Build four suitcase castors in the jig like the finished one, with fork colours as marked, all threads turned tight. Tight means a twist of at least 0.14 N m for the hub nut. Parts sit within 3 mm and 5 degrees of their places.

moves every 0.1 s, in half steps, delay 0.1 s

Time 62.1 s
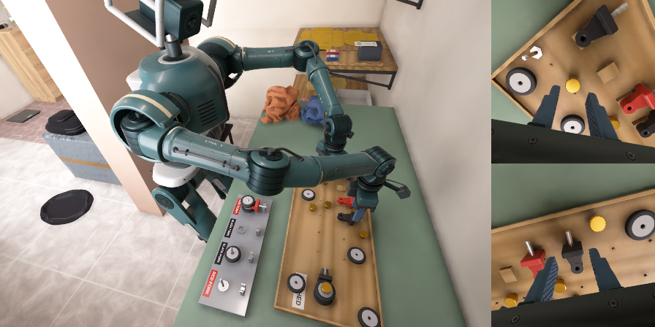C543 R577662355499600499474499403045e507590333 L566664399501600502543501410037e549579464

R499518502
R498536504499500497500 L500502500
R498546504 L500518500
R500544500 L500536500497500501500
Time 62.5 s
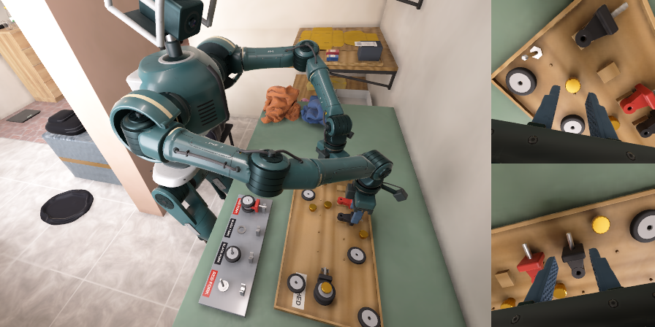C543 R577666355500600499474499403045e507592334 L566664399501600502543501410037e549579464

R501530498 L498548499
R500516500500500500475 L500546500
L498530499
L500514500
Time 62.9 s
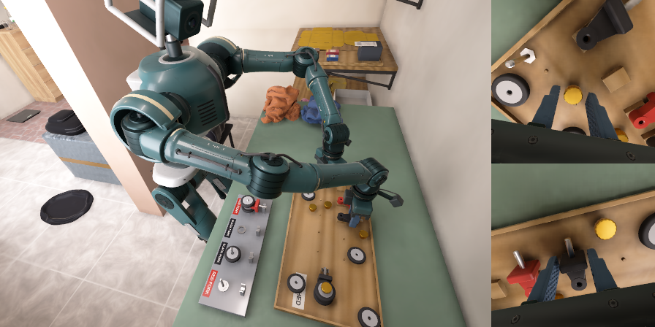C543 R577672355500600499474499403035e507596335 L566673399500600501543500410037e549584463

hold
L500502500
L500500500500500500475
hold
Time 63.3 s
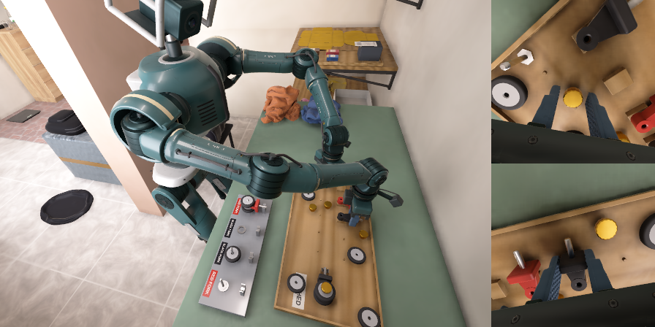C543 R577672355500600499474499403033e507596336 L566674399500600500543500410035e549586463

hold
hold
R500498500 L500500500
R500484500
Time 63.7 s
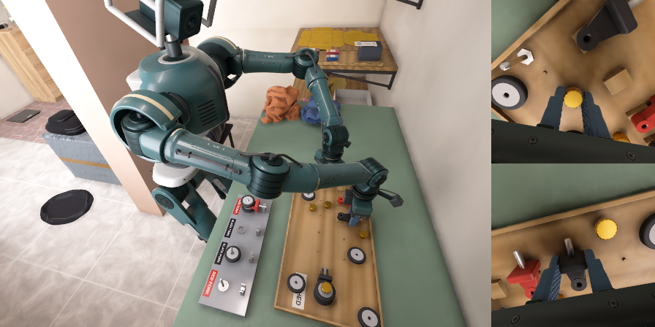C543 R577672355500600499474499403033e507596336 L566674399500600500543500410025e549586463

R495468497 L500498500500498500500
R475446492 L498484499500492500500
R450436483 L490468497500488500500
R426438473 L470448489500484500500
